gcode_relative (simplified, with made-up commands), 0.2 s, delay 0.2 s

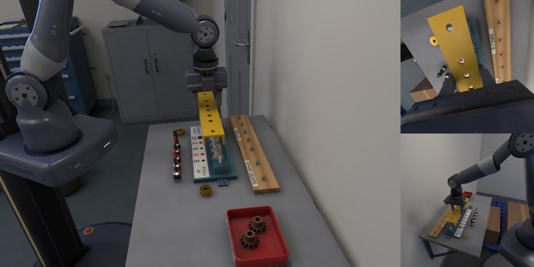R 468 226 124, -2 0 -100, 86 50 -2, 52. Base. Camera 815 -479 502, -41 76 -50, 90 44 -7

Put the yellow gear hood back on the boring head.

G91 G1 X0.3 Y0.7 Z-20.3 A0.0 B0.0 C0.0 S42.1
